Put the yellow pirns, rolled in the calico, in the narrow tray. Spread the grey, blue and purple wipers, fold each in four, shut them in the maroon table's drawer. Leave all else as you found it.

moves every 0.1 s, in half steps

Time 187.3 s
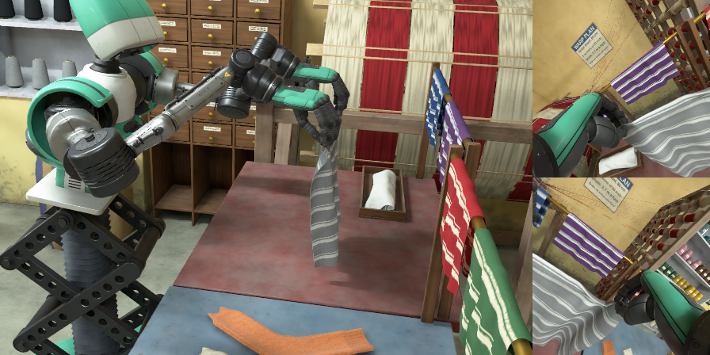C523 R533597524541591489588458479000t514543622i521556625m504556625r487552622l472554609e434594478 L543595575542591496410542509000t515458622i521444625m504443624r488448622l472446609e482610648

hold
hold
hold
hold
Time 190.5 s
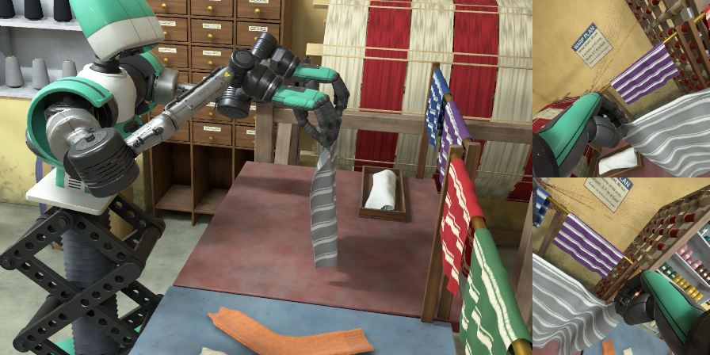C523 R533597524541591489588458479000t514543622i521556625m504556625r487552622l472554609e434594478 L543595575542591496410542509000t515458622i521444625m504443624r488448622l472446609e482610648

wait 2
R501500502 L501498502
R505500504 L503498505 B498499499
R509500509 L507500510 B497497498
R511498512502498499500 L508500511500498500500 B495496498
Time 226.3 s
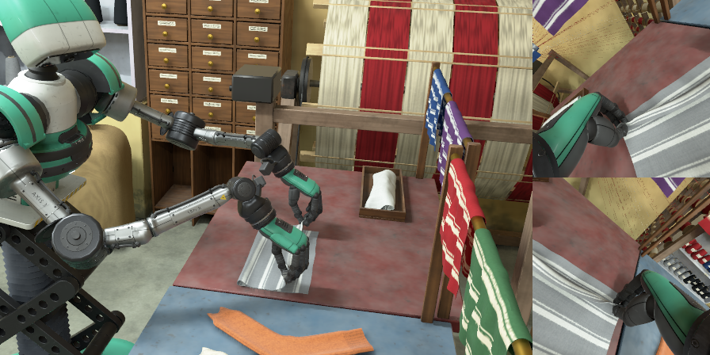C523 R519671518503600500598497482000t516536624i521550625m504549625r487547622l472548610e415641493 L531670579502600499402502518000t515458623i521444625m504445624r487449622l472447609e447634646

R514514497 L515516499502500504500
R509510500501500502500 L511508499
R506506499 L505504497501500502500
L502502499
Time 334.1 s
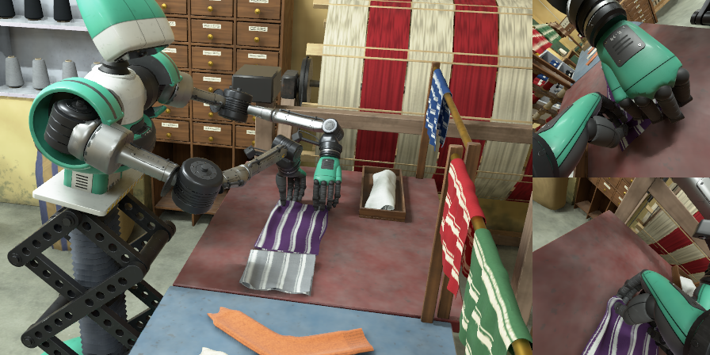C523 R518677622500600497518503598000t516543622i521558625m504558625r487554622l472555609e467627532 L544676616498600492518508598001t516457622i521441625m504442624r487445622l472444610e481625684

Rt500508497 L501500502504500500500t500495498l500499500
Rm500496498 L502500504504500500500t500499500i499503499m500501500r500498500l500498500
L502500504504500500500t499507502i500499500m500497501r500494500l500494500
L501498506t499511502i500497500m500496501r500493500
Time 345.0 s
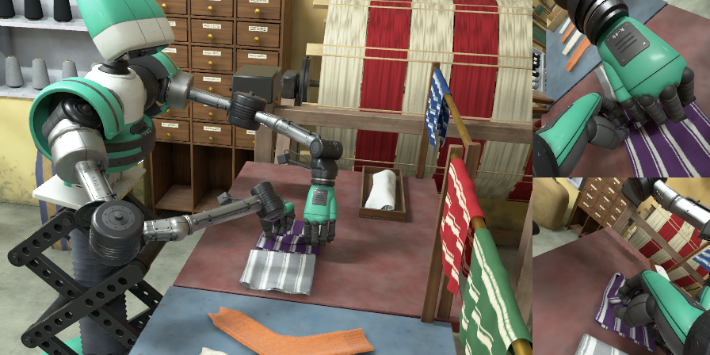C523 R508674567505597525518474595010t515535624i521560625m504560625r488560622l473561609e434632486 L534672561505597525517474595009t515465624i521441625m504440625r488442621l472440610e491616639

R499498494t500494501i500503500m500503500r500504500l500505500 L498498492t499505501i500497500m500498500r500496500l500496500
R499498494t500492500i500507500m500507500r500508500l500508500 L498496492t500507500i500494500m500494500r500492500l501493500
R498496492t500498500i500502500m500502500r499504500l500505500 L498496492t500501500i500499500m500499500r500496500l501497500
R498496492t500493500i500507500m500507500r500508500l500509500 L498498492t500507500i500493500m500493500r500492500l500492500
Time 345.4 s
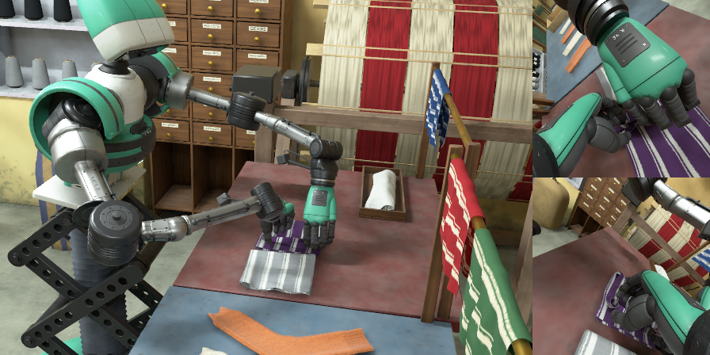C523 R508673565505597525518474595024t515527624i521566625m504567625r488567622l472569609e434632485 L534672559505597525517474595021t515471624i521435626m504435625r488435621l473433610e491616638

R498498492t500498500i500502500m500502500r500502500l500503500 L498498492t500501500i500499500m500499500r500498500l500498500
R498498492t500493500i500507500m500507500r500507500l500507500 L498498492t500506500i500494500m500494500r500494500l500494500
R498498492 L499496494t500507500i500493500m500494500r500493500l500494499
Rt500495500
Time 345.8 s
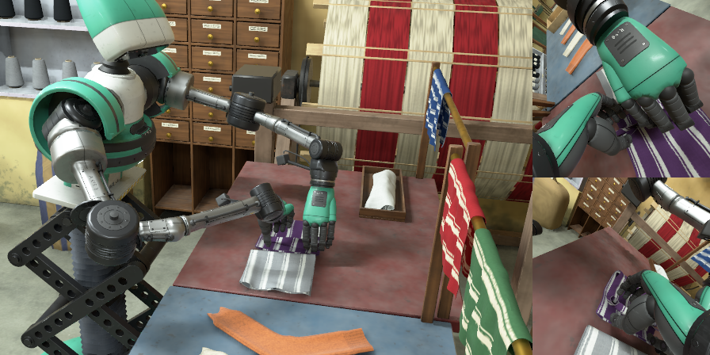C523 R508673564505597526518474595037t515521624i521573625m504573625r487574622l472576609e433631485 L534671558505597525517474595035t515478625i521428626m504428625r488427621l472426609e490615636

L499498498m500496500
Li500499500r500499500
hold
hold
R500498500496500502500 L500500500498500501500
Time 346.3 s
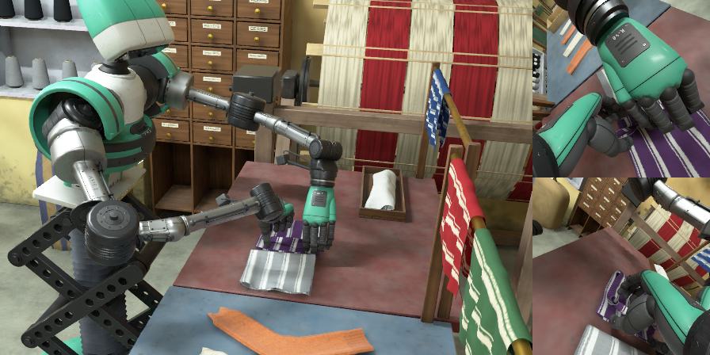C523 R507673564505597525518474595040t515519624i521574625m504574625r487575622l472576609e433631485 L533671558505597525517474595041t515481625i521425626m504425625r488425621l472424609e490615636

R500496500492500502500 L500498500494500501500
R499494498486500503500 L500498500485500501500
R499494498480500504500 L500496500477500503500
R497492499473500505500 L497498499472500506500
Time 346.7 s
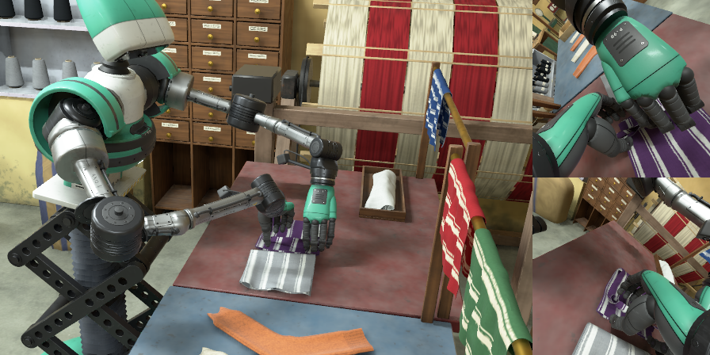C523 R507672563502599514518485597040t515519624i521574625m504574625r487575622l472576609e435629485 L533671557503599514518486597041t515481625i521425626m504425625r488425621l472424609e491618640

R499492498471500504500 L498496496468500508500
R498492492475500504500 L499498494470500507500e497522533
R497494486483500502500 L499498489475500504500
R497498481489500501500 L496500484483500502500
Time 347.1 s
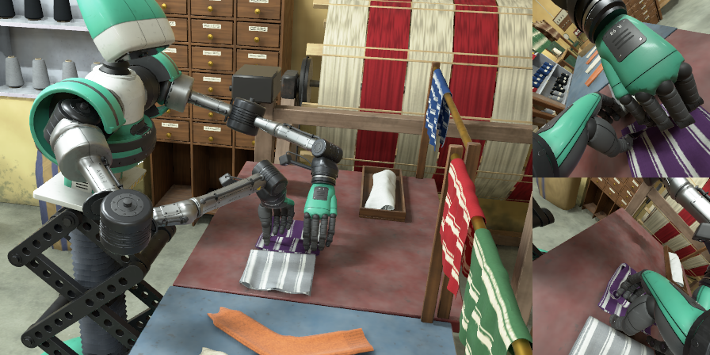C523 R507671560500600499518501598040t515519624i521574625m504574625r487575622l472576609e439626486 L533670555499600494518506598041t515481625i521425626m504425625r488425621l472424609e490622646

R496498480492500502500 L494500480489500501500
R496500480494500501500 L493500479492500502500
R496500480494500501500 L496500480492500502500
R496500480494500501500e496488493 L496500480492500502500
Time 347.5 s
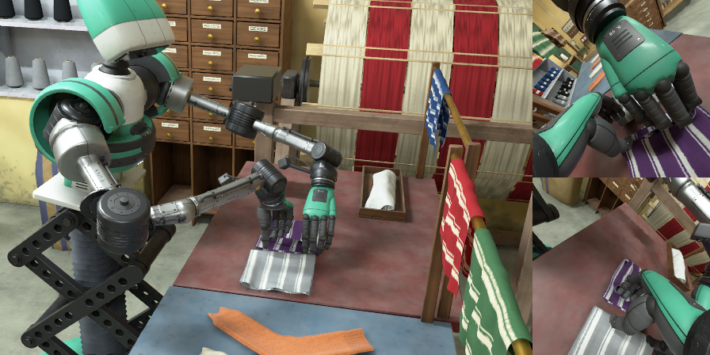C523 R506671556499600494518506598040t515519624i521574625m504574625r487575622l472576609e438625485 L532671550498599488518512598041t515481625i521425626m504425625r488425621l472424609e489624645

R497498481e496486493 L496500480494500501500
R495490482496500502500 L496494480496500500500
R495482482496500502500 L496486480496500500500
R496474484 L497474481
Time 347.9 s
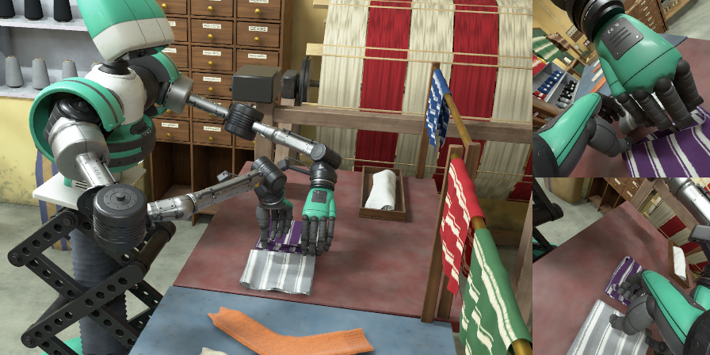C523 R505669552498600492518509598040t515519624i521574625m504574625r487575622l472576609e437622483 L531669546497599485518515597041t515481625i521425626m504425625r488425621l472424609e489624642

R498470488 L497468486
R497470490 L499468489
R498474492 L498474492
R499482494 L499480494
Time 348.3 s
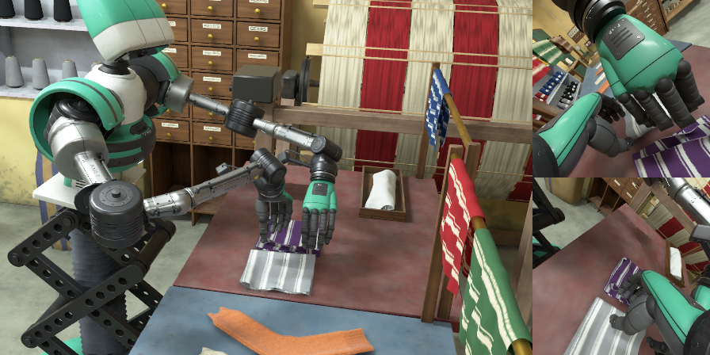C523 R505664550498600491518509598040t515519624i521574625m504574625r487575622l472576609e437620482 L531663544497599485518515597041t515481625i521425626m504425625r488425621l472424609e489622641

R498488496 L498486496
R499494498 L499494498
hold
hold
hold
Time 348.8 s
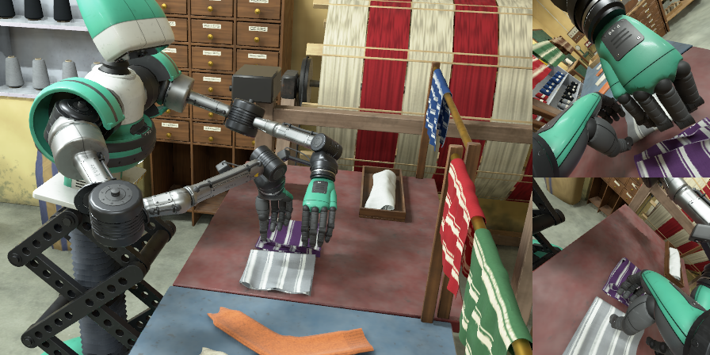C523 R505663550498600491518509598040t515519624i521574625m504574625r487575622l472576609e437620482 L531662543497599485518515597041t515481625i521425626m504425625r488425621l472424609e490621640

B502504500
B507515500
B512528500
B514534501
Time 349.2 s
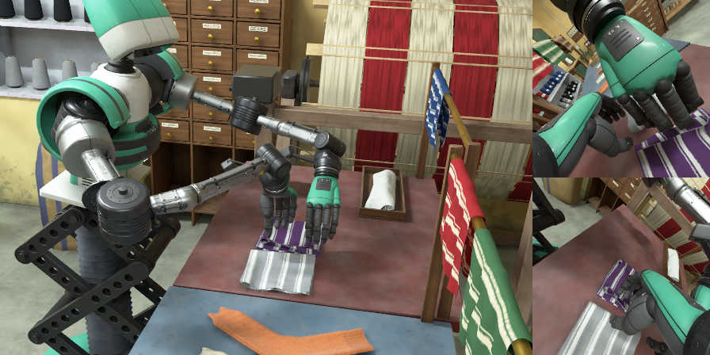C523 R509663555498600492518508598040t515519624i521574625m504574625r487575622l472576609e440620487 L535662549497599485518515597041t515481625i521425626m504425625r488425621l472424609e493621645

B512530501
B507517501
hold
hold
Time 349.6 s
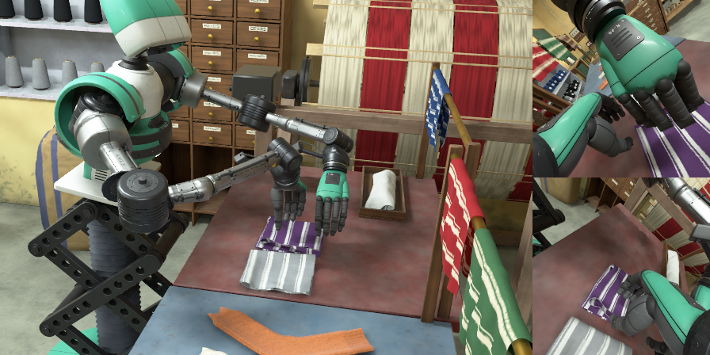C523 R513663562498600491518509598040t515519624i521574625m504574625r487575622l472576609e445620494 L539662556497599485518516597041t515481625i521425626m504425625r488425621l472424609e498622653

hold
hold
hold
hold
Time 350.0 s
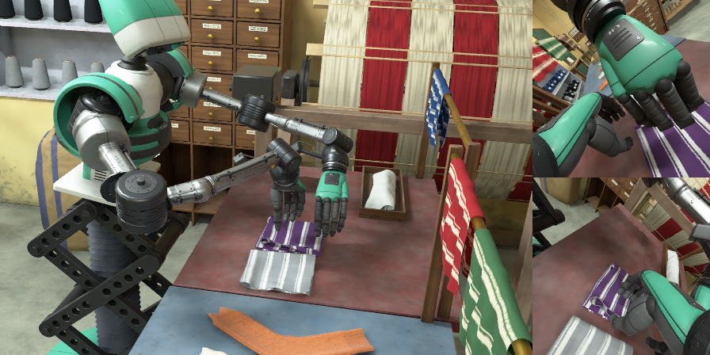C523 R513663563498600491518509598040t515519624i521574625m504574625r487575622l472576609e445620494 L539662556497599485518516597041t515481625i521425626m504425625r488425621l472424609e497621653

L498498496
hold
hold
hold
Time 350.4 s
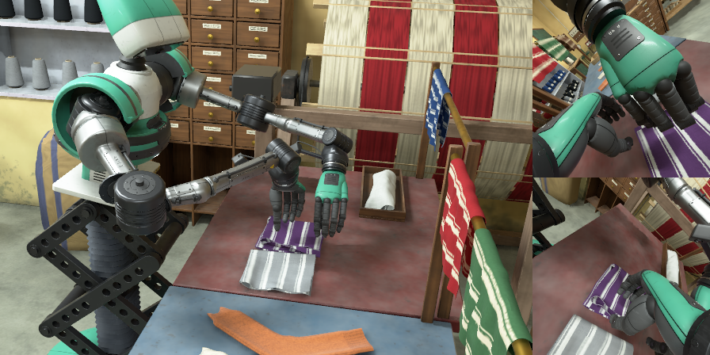C523 R513663562498600491518509598040t515519624i521574625m504574625r487575622l472576609e445620494 L539662556497599485518515597041t515481625i521425626m504425625r488425621l472424609e497621652

R502496499501498497500t500495500i500505500m500505500r500505500l500505500 L504496503500498500500
R503492496502496495500 L506492503497496499500
R507488492502494490500 L514486506497490499500
R510482488503490485500 L521482509495486498500
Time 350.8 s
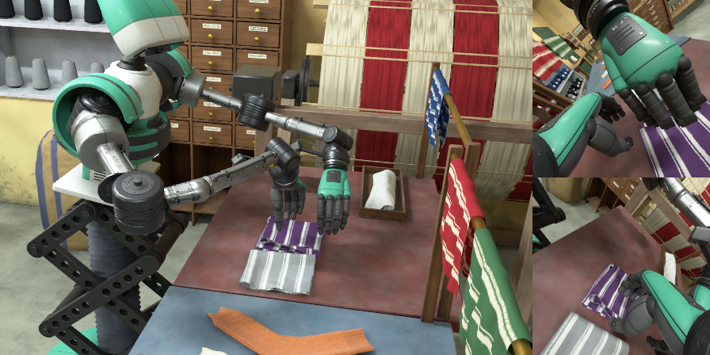C523 R514661561503600492515507599049t515515624i521579625m504579625r487579622l472581609e444619493 L541660556498599483513517598041t515481625i521425626m504425625r488425621l472424609e498621654

R515476485504486478500 L529472512493482499500
R516472483504484473500 L535468515492478498500
R519470481502484470500 L538464516492476498500
R519470481502482470500 L541464517490474498500
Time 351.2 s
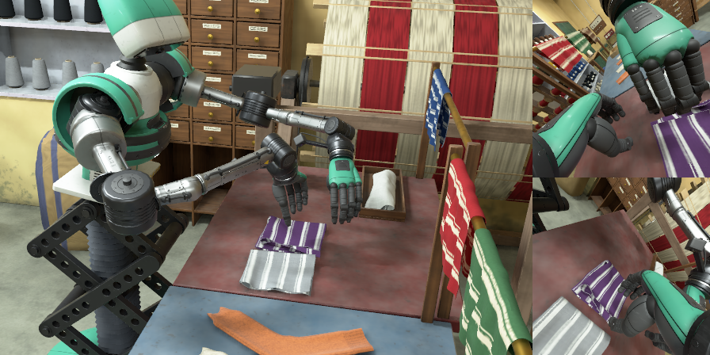C523 R519655557523597496505503600049t515515624i521579625m504579625r487580622l472581609e441618491 L548654559502597478499522597041t515481625i521425626m504425625r488425621l472424609e498620659

R520472482501482468500 L541462517490474498500
R520474482501484468500 L542464516492474498500
R522476482498486467500 L541464517491474496500
R522476482496484468500 L541464517489474497500
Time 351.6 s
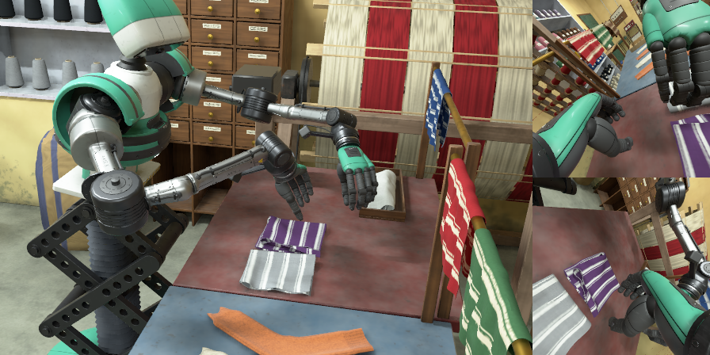C523 R524650554545590500494503600049t515515624i521579625m504579625r487580622l472581609e436618489 L557646562508596472481529594041t515481625i521425626m504425625r488425621l472424609e499619663

R523478483494486467500 L541464517490474498500
R522478486494486467500 L541462517492474498500e503482519
R522480486494488467500 L540462520491474496500e504480520
R522480486492488468500 L539462522491474496500
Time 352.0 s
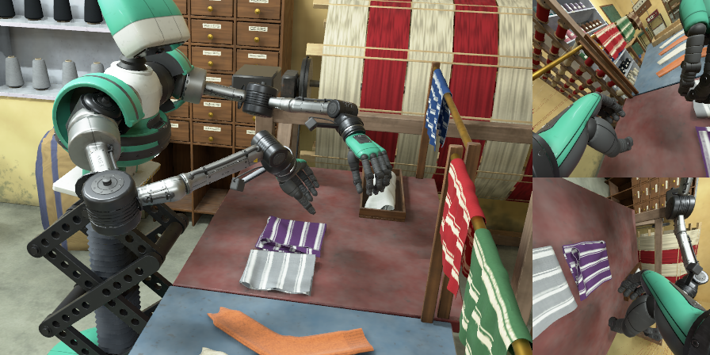C523 R529645551564577501486510599049t515515624i521579625m504579625r487580622l472581609e433617488 L566639566515593468465535587041t515481625i521425626m504425625r488425621l472424609e500616667

R523482488489488467500 L537462523491476496500
R523484488489490467500 L539460527491474496500
R525484487489490467500 L539458531491474496500
R526486489488492468500 L538458534493474495500
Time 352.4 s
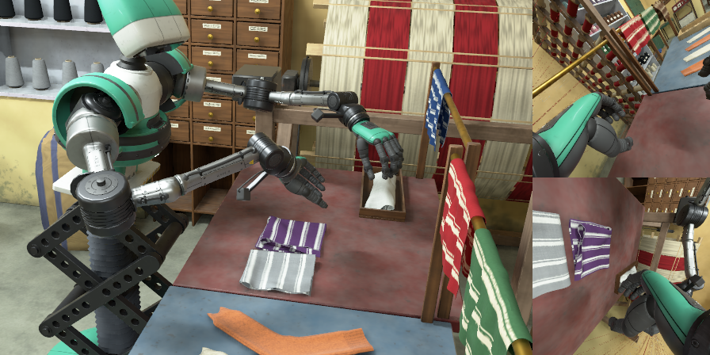C523 R535641548580561502482521596049t515515624i521579625m504579625r487580622l472581609e431617487 L574631571524591466451542577041t515481625i521425626m504425625r488425621l472424609e500613671

R526486489485492467500 L537454539492476493500
R525486491485494467500e494496497 L536454542492476493500
R525488491485494467500 L533454546492476493500
R528490492483496468500 L529456546494478492500
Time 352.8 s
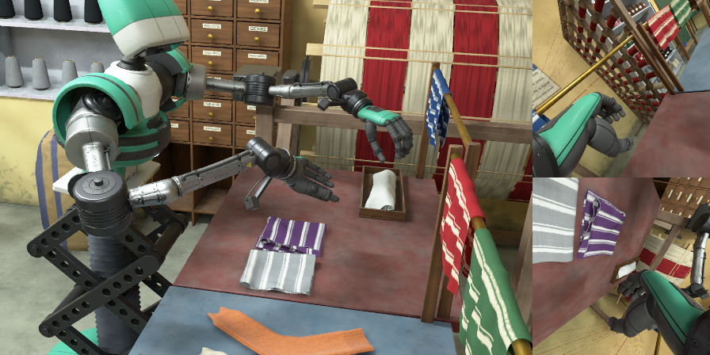C523 R541638546591541500484535592049t515515624i521579625m504579625r487580622l472581609e429617486 L581621580534588465442548565041t515481625i521425626m504425625r488425621l472424609e500610676

R528492492481496469500 L525456548494480492500
R526492493482498471500 L525460546495482491500
R515494494488498482500 L517474532497488495500
hold
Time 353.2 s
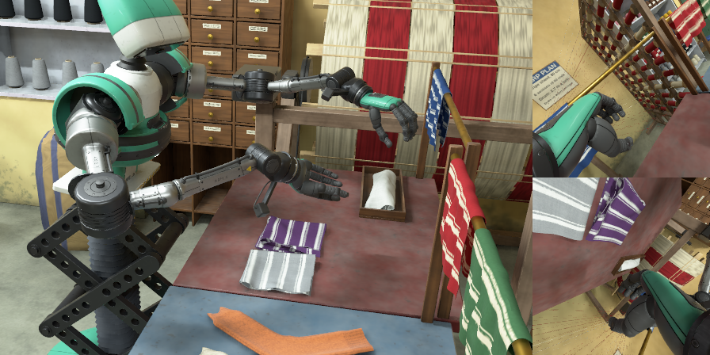C523 R545636545597526498489547588049t515515624i521579625m504579625r487580622l472581609e430618487 L586615588541585466437553557041t515481625i521425626m504425625r488425621l472424609e499609681

R500500500499500498500
R500500500
hold
R506498499497500495500 L504490512499496498500e498492510
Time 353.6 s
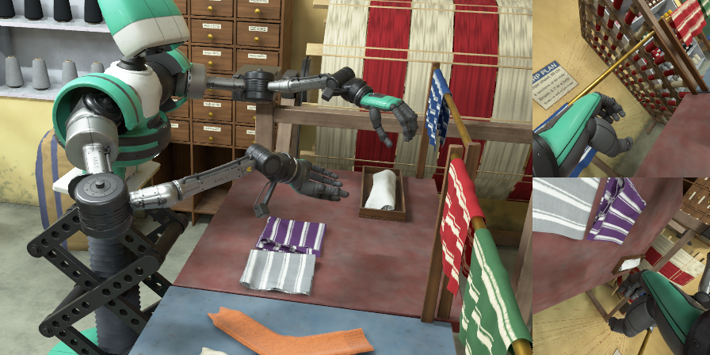C523 R545636545597525498490547588049t515515624i521579625m504579625r487580622l472581609e429618487 L586615588541585467437553557041t515481625i521425626m504425625r488425621l472424609e499609681

R516496496489500483500 L514474531497490495500e496488518
R527496495480500475500 L523460547494484492500
R531494495478502471500 L525456550494480492500
R532496496478504471500 L525458550494480492500
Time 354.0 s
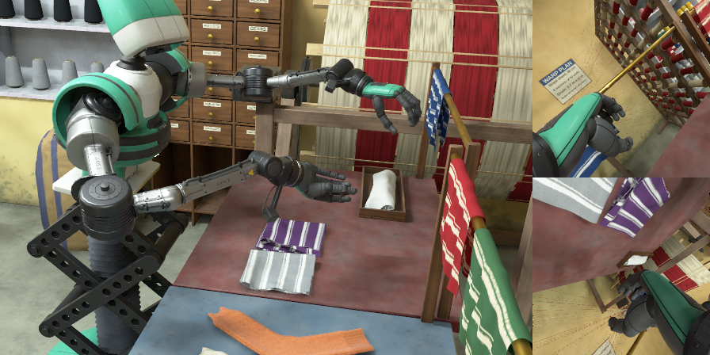C523 R551635544600508495499559581049t515515624i521579625m504579625r487580622l472581609e431620488 L591607597549582469434558548041t515481625i521425626m504425625r488425621l472424609e498607685

R529496496476504472500 L525456548495480491500
R530498497475504475500 L527456551495480491500
R529500496475506475500 L526458552495480491500
R532498496475508475500 L525458550495482491500
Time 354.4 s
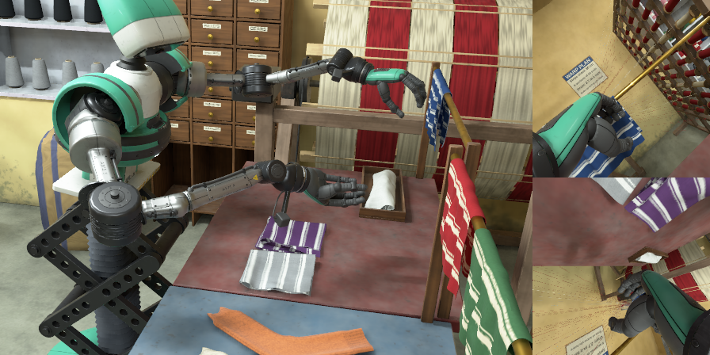C523 R557634543599488492514570570049t515515624i521579625m504579625r487580622l472581609e434624490 L596598607557577473432563536041t515481625i521425626m504425625r488425621l472424609e497606687

R533500498475508475500 L526458549495482491500
R533502498474510477500 L526460549494482494500
R533504498473510478500 L525462548494482494500
R533502498473512478500 L525464543496484493500t500499500i500501500m500501500r500501500e498486505
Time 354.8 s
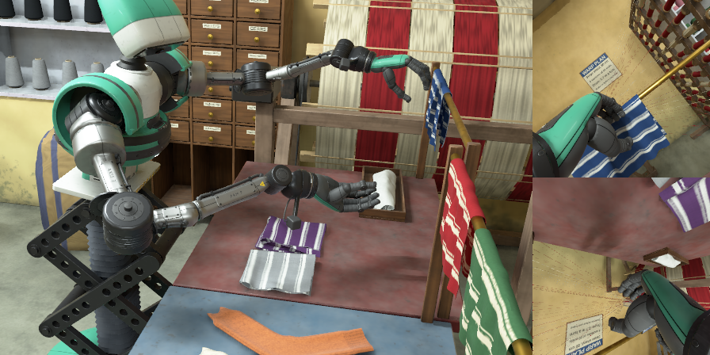C523 R564634542595471490530579554049t515515624i521579625m504579625r487580622l472581609e438632495 L602590617564573477431568525041t515481625i521425626m504425625r488425621l472424609e497605688

R534504500473512478500 L525470539496484493500
R535506502474514480500 L524476537496486493500
R535506502473516483500 L524482532497490495500
R535506502473516483500 L524486528499492494500
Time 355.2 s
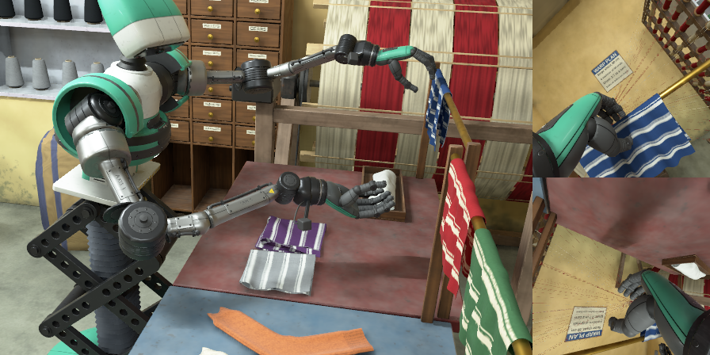C523 R571634543589456488545582535049t515515624i521579625m504579625r487580622l472581609e443640504 L607586624569570481432571518039t515480625i521426626m504426625r488426621l472424609e497603689

R535506502473518483500 L522490524500492496500
R535508502474518485500 L520492521500492496500
R536510504473520487500 L520494521
R536510504473520487500 L519496519498496496500
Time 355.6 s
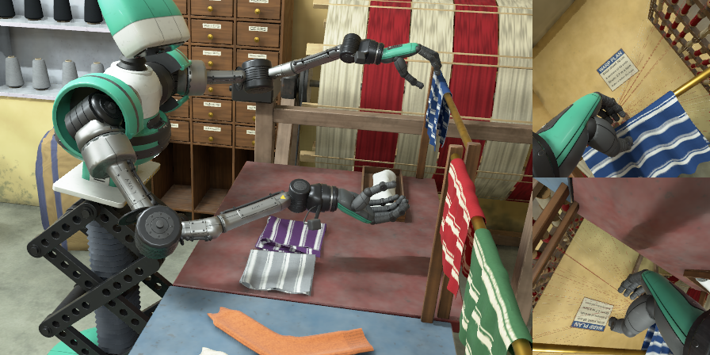C523 R579635543582444487557581513049t515515624i521579625m504579625r487580622l472581609e448647515 L612584629571569484433573515039t515480625i521426626m504426625r488426621l472424609e498602687

R537512505474520489500 L519496519498496496500
R532510505476520490500 L517498516501496497500
R527508504480518492500 L514496513501496497500
R520506503486512494500 L510498510
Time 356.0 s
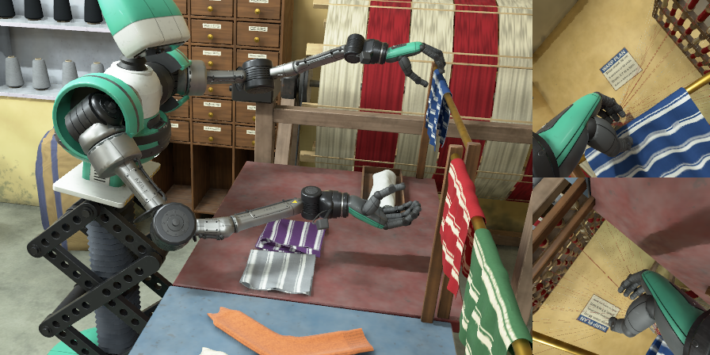C523 R585637544576437486563578492049t515515624i521579625m504579625r487580622l472581609e454650527 L615584632573567486434574513039t515480625i521426626m504426625r488426621l472424609e498602686

R513504502492508498500 L506498508
R505502502496504500500 L503498505500498500500
R503500501
hold
